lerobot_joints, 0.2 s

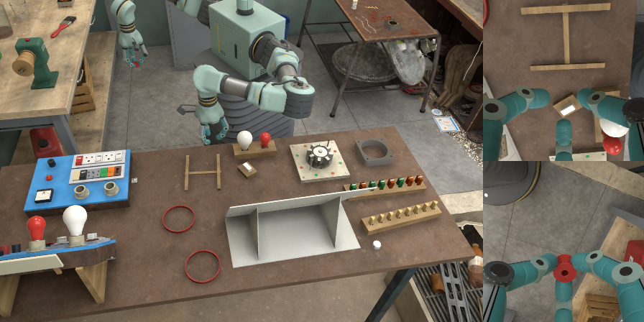R joints 119 60 -108 124 -109 107 -115, 399 -296 992, -1 1 -100, 79 -61 -1, 17, tips 0 -15 146, 14 9 146, -14 9 146. L joints 115 60 -103 124 -111 111 -70, 399 282 999, -1 1 -100, -10 -99 -1, 32, tips 0 24 147, 20 -12 146, -21 -11 146. Torso joints 322. Base. Camera 893 1107 1903, -41 -54 -73, -80 60 1
{"right_j1.pos": 118.6, "right_j2.pos": 60.5, "right_j3.pos": -108.0, "right_j4.pos": 124.1, "right_j5.pos": -108.6, "right_j6.pos": 106.5, "right_j7.pos": -114.7, "right_grip.pos": 12, "right_thumb_x.pos": 0.0, "right_thumb_y.pos": -15.1, "right_thumb_z.pos": 145.9, "right_index_x.pos": 14.3, "right_index_y.pos": 8.9, "right_index_z.pos": 146.2, "right_middle_x.pos": -14.4, "right_middle_y.pos": 8.7, "right_middle_z.pos": 145.8, "left_j1.pos": 115.1, "left_j2.pos": 60.5, "left_j3.pos": -103.0, "left_j4.pos": 123.9, "left_j5.pos": -111.2, "left_j6.pos": 110.9, "left_j7.pos": -69.7, "left_grip.pos": 22, "left_thumb_x.pos": 0.0, "left_thumb_y.pos": 24.3, "left_thumb_z.pos": 146.8, "left_index_x.pos": 20.4, "left_index_y.pos": -12.4, "left_index_z.pos": 146.2, "left_middle_x.pos": -20.7, "left_middle_y.pos": -11.4, "left_middle_z.pos": 146.3, "t1.pos": 322.1, "forward.pos": 0.0, "left.pos": 0.0, "turn_left.pos": 0.0}

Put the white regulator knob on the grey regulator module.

{"right_j1.pos": 118.9, "right_j2.pos": 60.5, "right_j3.pos": -107.8, "right_j4.pos": 124.8, "right_j5.pos": -108.6, "right_j6.pos": 106.7, "right_j7.pos": -114.3, "right_grip.pos": 1, "right_thumb_x.pos": 1.0, "right_thumb_y.pos": -6.2, "right_thumb_z.pos": 142.1, "right_index_x.pos": 0.5, "right_index_y.pos": 0.8, "right_index_z.pos": 138.3, "right_middle_x.pos": -4.5, "right_middle_y.pos": 3.5, "right_middle_z.pos": 140.8, "left_j1.pos": 115.3, "left_j2.pos": 61.1, "left_j3.pos": -102.9, "left_j4.pos": 124.4, "left_j5.pos": -111.1, "left_j6.pos": 110.9, "left_j7.pos": -69.7, "left_grip.pos": 23, "left_thumb_x.pos": 0.0, "left_thumb_y.pos": 24.8, "left_thumb_z.pos": 146.4, "left_index_x.pos": 20.6, "left_index_y.pos": -12.4, "left_index_z.pos": 146.2, "left_middle_x.pos": -21.2, "left_middle_y.pos": -10.9, "left_middle_z.pos": 146.5, "t1.pos": 322.2, "forward.pos": -37.1, "left.pos": 27.2, "turn_left.pos": 2.4}
